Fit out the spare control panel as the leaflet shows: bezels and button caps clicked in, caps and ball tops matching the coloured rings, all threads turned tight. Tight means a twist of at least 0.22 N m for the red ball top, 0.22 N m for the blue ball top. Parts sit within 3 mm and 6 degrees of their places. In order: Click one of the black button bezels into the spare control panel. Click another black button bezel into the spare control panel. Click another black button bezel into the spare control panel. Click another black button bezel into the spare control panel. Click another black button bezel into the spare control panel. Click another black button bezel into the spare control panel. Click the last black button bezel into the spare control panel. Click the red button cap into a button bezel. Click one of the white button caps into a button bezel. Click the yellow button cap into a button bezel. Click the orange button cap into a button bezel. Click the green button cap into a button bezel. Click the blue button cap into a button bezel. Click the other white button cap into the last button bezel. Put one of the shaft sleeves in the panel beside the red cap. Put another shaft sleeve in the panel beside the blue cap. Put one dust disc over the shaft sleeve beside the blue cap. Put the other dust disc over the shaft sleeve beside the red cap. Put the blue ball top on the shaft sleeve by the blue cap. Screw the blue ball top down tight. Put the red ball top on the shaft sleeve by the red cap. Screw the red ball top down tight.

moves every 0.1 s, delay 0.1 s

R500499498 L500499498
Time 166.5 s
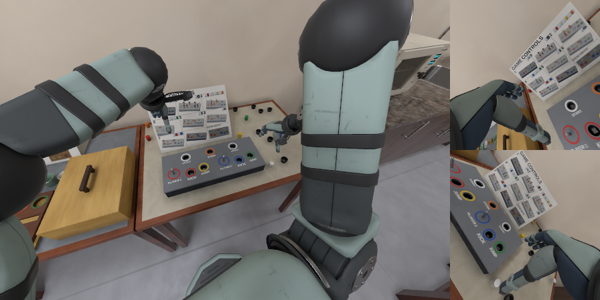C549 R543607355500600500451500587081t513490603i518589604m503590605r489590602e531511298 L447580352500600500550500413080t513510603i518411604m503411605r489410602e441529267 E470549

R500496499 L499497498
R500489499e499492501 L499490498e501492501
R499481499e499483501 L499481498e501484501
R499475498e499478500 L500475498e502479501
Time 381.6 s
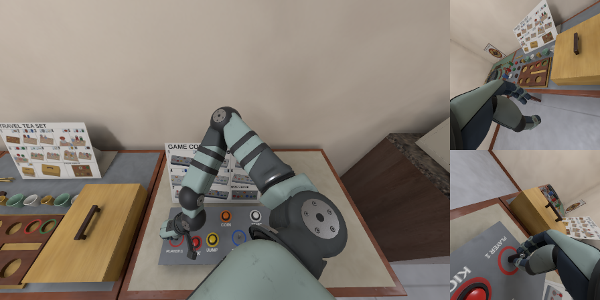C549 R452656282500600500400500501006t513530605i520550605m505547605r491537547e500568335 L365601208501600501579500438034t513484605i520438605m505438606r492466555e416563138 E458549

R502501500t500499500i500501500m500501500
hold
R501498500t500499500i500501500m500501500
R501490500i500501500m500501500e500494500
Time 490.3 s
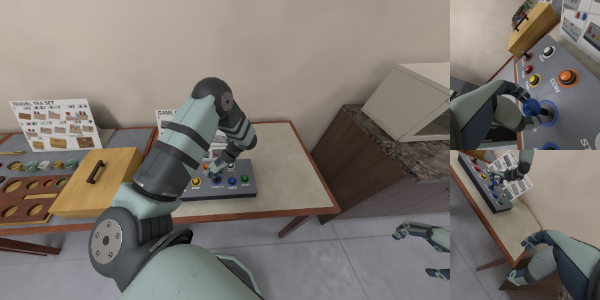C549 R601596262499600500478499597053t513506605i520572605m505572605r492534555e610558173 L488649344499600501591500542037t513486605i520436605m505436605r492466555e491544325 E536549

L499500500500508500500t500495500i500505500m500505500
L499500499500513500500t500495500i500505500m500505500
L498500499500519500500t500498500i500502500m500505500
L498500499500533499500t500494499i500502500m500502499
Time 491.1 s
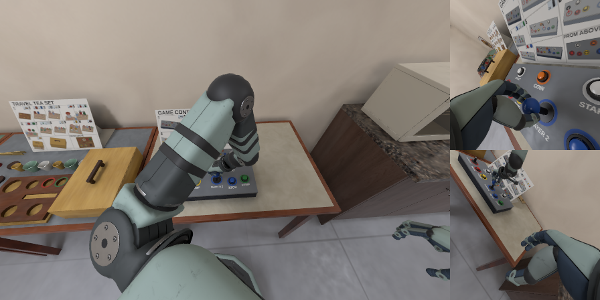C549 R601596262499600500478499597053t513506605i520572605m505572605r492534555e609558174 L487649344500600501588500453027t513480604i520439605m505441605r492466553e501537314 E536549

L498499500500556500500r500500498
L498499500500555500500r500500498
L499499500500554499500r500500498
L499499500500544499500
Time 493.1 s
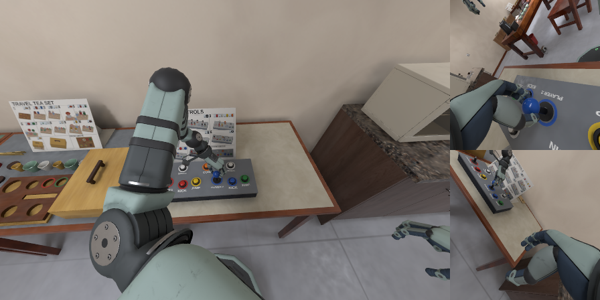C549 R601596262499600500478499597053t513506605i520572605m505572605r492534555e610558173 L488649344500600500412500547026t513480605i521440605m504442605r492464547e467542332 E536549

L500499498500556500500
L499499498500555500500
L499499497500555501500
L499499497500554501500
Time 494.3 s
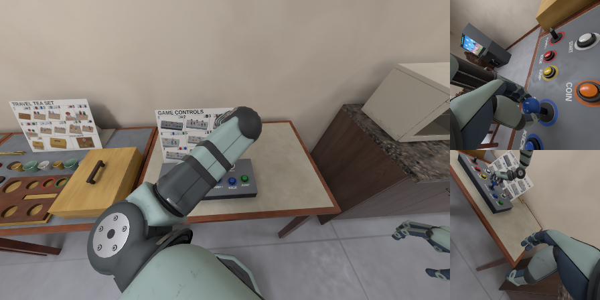C549 R601596262499600500478499597053t513506605i520572605m505572605r492534555e610558173 L488649344499600500556500583027t514481605i521440605m506442605r492463547e508557318 E536549

Lt500482495i498510498m499507498
L498499500501496500500t500494499i499503499m500503499
L498499500501492500500t500501500i500499500m500499500
L498499500500487500500
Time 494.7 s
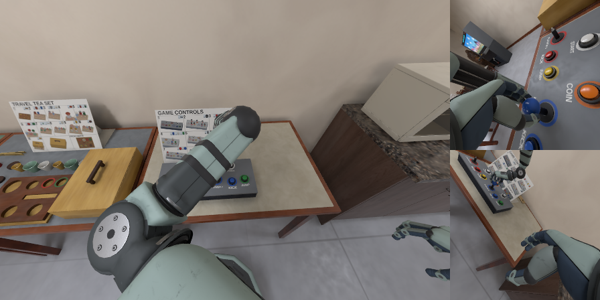C549 R601596262499600500478499597053t513506605i520572605m505572605r492534555e609558173 L487649344499600501553500585028t513482605i520440605m505441606r492463547e507557318 E536549

L498499500500480500500t501500500i500499500m500499500
L498500501500466500500t501500500i500499500
L498500501500453499500t501502500i500497500m500497500
L497500500500446499500t501504500i500496500m500495500r500501502
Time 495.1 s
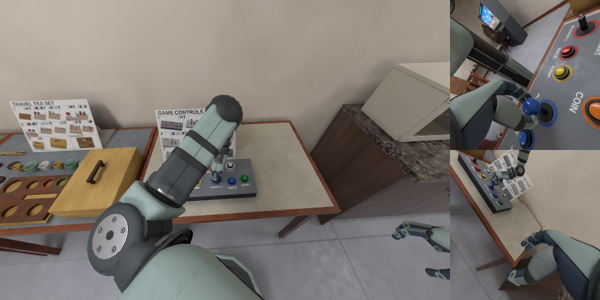C549 R601596262498600500478499597053t513506605i520572605m505572605r492534555e609558173 L487649345498600500517500598032t513484605i521438605m506439606r492463547e497554326 E536549

L498499499500444499500t500503500r500501504
L499499499500445500500t500501500i499499500m500498500r500501504
L499499499500446500500r500501505
L499499499500445500500i500501500m500501500r500501504
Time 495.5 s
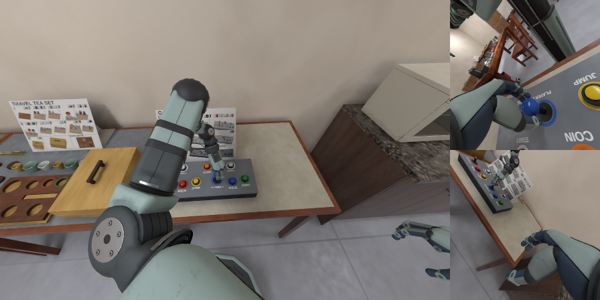C549 R601596262499600500478499597053t513506605i520572605m505572605r492534555e610558173 L488649344499600499433500574038t513486605i520435605m506435606r492465552e474546333 E536549

L499499499500445500500i500501500r500501504
L499499499501445500500
L498499499501446500500
L498499499500445500500e490488494
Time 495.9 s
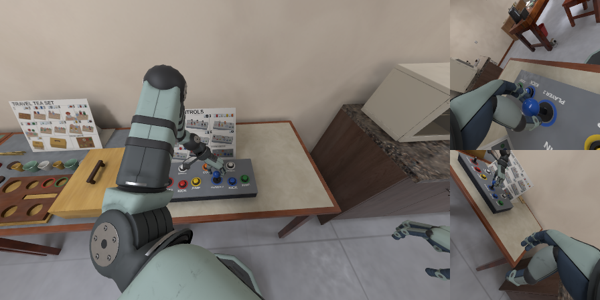C549 R601596262499600500478499597053t513506605i520572605m505572605r492534555e610558173 L488649344500600499400500502037t513486605i520436605m506436606r492466555e463538331 E536549

L499500500500445500500
L499500500501446500500
L499499499501448500500
L499499499501456500500e528492491
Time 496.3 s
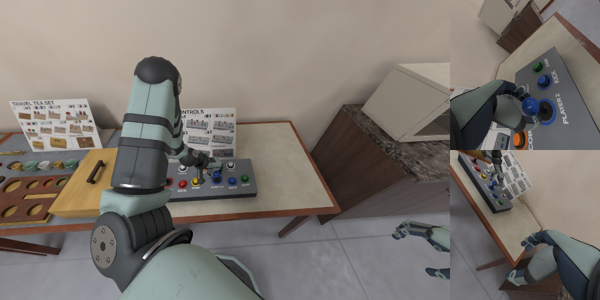C549 R601596262499600500478499597053t513506605i520572605m505572605r492534555e610558174 L488649344501600498428499431037t513486605i520436606m506436606r492466556e466535328 E536549

L500499500501465500500e526492490
L499499500501471500500e527493489
L499499500500472500500e535496487
L499500499500472500500e541500485
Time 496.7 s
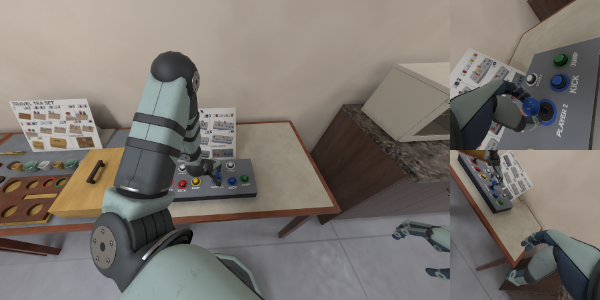C549 R601596262499600500478499597053t513506605i520572605m505572605r492534555e610558174 L487649344501600499467500406037t513486605i520436606m506436606r492466556e478532324 E536549

L499500499500471500500e541504485
L499499500500471500500e539506484
L499499501501469500500
L499500500501461501500
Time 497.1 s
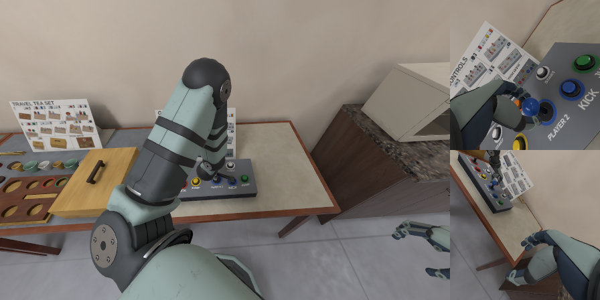C549 R601596262499600500478499597053t513506605i520572605m505572605r492534555e610558174 L487649344501600500509500400037t513486605i520436606m506436606r492466556e494534317 E536549

L499500500500453500500
L499499500500448500500
L499499500500446500500
L498500500500444500500
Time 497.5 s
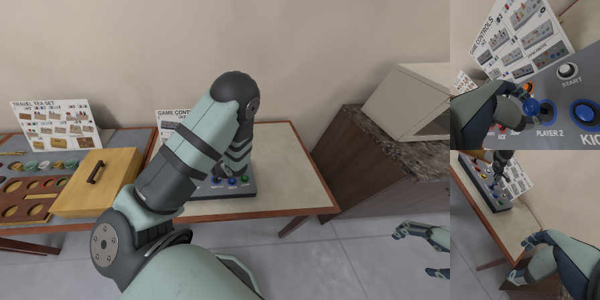C549 R601596262499600500478499597053t513506605i520572605m505572605r492534555e609558174 L487649345500600501573501431037t513486605i520436606m506436606r492466556e502536312 E536549

L498501500500444500500
L499500500500445500500
L499500499499446500500
L499500499499452500500
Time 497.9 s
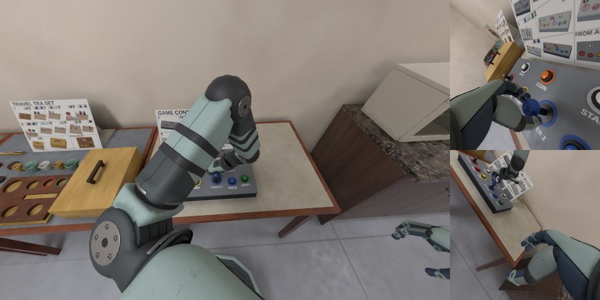C549 R601596262499600500478499597053t513506605i520572605m505572605r492534555e609558174 L488649344500600501600500505037t513486605i520436606m506436606r492466556e497541319 E536549

L498500499500461500500
L498499499500477500500
L498499500500491500500
hold
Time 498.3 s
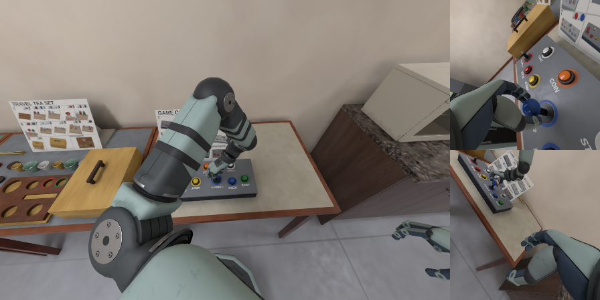C549 R601596262499600500478499597053t513506605i520572605m505572605r492534555e610558173 L488649344499600501591500542037t513486605i520436606m506436606r492466556e492544324 E536549

hold
hold
hold
hold
L499501500
